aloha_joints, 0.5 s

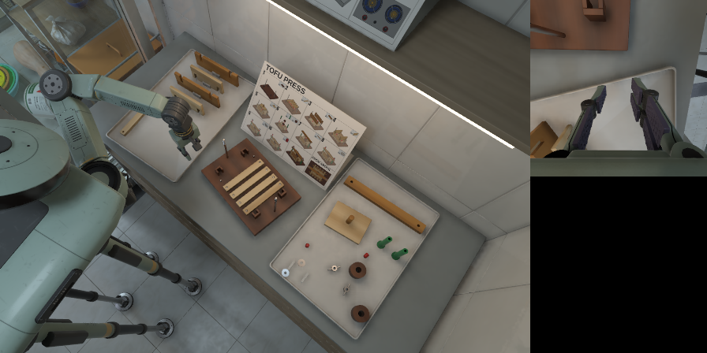R joints -62 109 74 138 65 86 31, 518 -67 86, 0 -1 -100, -94 34 0, 40. Torso joints 615. Base. Camera 138 -581 1212, 34 19 -92, 49 -87 1
[-1.076, 1.898, 1.284, 2.414, 1.143, 1.504, 0.547, 0.34, 0.615, 0.000, 0.000, 0.000]

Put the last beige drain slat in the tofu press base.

[-1.354, 1.872, 1.277, 2.440, 1.154, 1.522, 0.227, 0.34, 0.615, 0.000, 0.000, 0.000]
